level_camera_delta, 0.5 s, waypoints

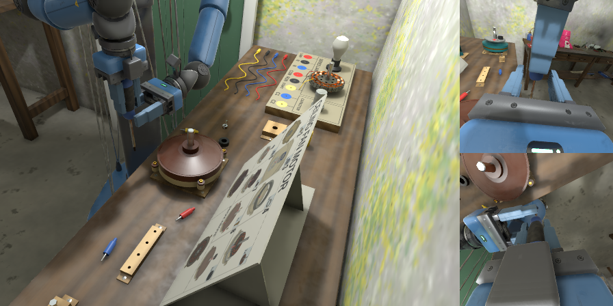R -195 406 619, 0 100 0, -61 1 -79, 30. L -193 439 624, -60 6 -79, -80 0 61, 50. Base. Camera 1395, 5 65 76, 100 -8 0

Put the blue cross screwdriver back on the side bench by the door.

R500500500500500500525 L500500501501500500450 B500500500
